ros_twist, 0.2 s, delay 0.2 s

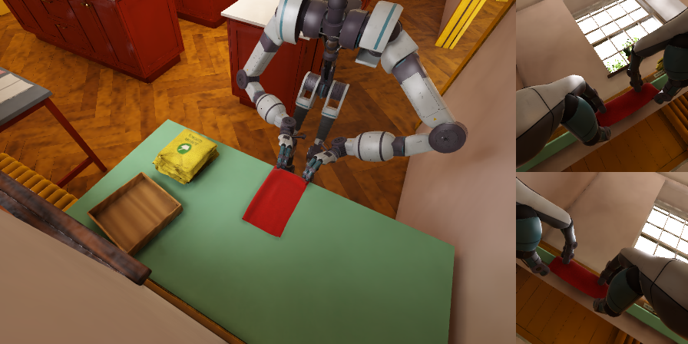R 516 25 -10, 80 21 -57, 55 14 82, 39, tips 22 30 153, 30 83 154, 6 98 154. L 515 161 -10, 79 -20 -57, -56 13 -82, 40, tips 22 -30 153, 30 -82 154, 6 -98 154. Base. Camera 1228 254 974, -51 -26 -82, -49 87 2

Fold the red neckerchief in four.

right_twist: {linear: {x: 0.010, y: 0.002, z: 0.007}, angular: {x: 0.05, y: -0.05, z: 0.01}}
right_gripper: {position: 0.029}
right_thumb: {thumb_x: 0.000, thumb_y: 0.038, thumb_z: -0.010}
right_index: {index_x: 0.001, index_y: -0.034, index_z: -0.001}
right_middle: {middle_x: -0.001, middle_y: 0.023, middle_z: -0.005}
left_twist: {linear: {x: 0.010, y: -0.003, z: 0.009}, angular: {x: -0.02, y: -0.07, z: -0.01}}
left_gripper: {position: 0.030}
left_thumb: {thumb_x: 0.000, thumb_y: -0.037, thumb_z: -0.007}
left_index: {index_x: 0.000, index_y: 0.033, index_z: -0.007}
left_middle: {middle_x: 0.000, middle_y: -0.023, middle_z: 0.000}
cmd_vel: {linear: {x: 0.000, y: 0.000}, angular: {z: 0.00}}
